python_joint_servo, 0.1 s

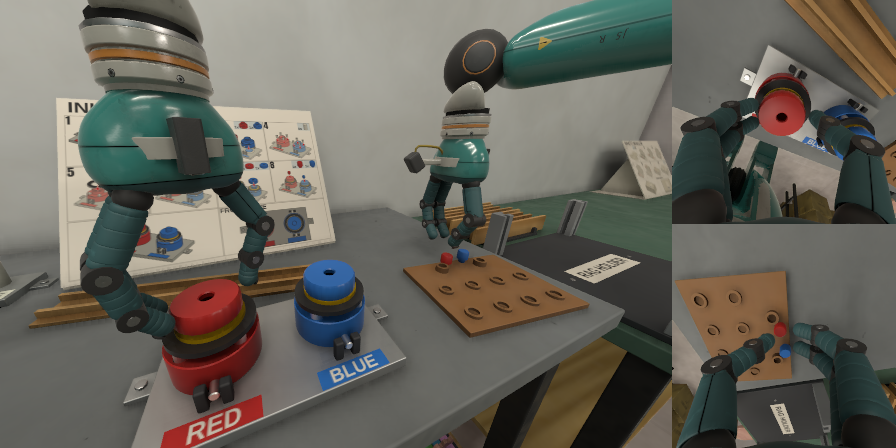R joints 69 82 -59 110 -90 85 -126, 434 -340 66, 0 -2 -100, 98 -17 0, 20, tips 0 -19 145, 12 18 147, -12 18 147. L joints 97 37 -74 107 -90 88 24, 388 1 88, 0 0 -100, 41 -91 0, 56, tips 0 37 145, 12 -36 146, -12 -36 147. Torso joints 467. Base. Head -23 20. Camera 193 -37 207, 86 -37 -34, -40 -92 0
right.servo_j([1.210, 1.432, -1.022, 1.912, -1.579, 1.481, -2.198])
right.gripper.move(0.020)
right.move_thumb(0.000, -0.019, 0.145)
right.move_index(0.012, 0.018, 0.147)
right.move_middle(-0.012, 0.018, 0.147)
left.servo_j([1.698, 0.637, -1.295, 1.863, -1.570, 1.538, 0.425])
left.gripper.move(0.056)
left.move_thumb(0.000, 0.037, 0.145)
left.move_index(0.012, -0.036, 0.146)
left.move_middle(-0.012, -0.036, 0.147)
torso.move(0.467)
base.move(0.000, 0.000, 0.000)
head.move(-0.408, 0.350)

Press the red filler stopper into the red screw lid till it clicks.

left.servo_j([1.693, 0.640, -1.291, 1.867, -1.573, 1.541, 0.944])
head.move(-0.406, 0.350)
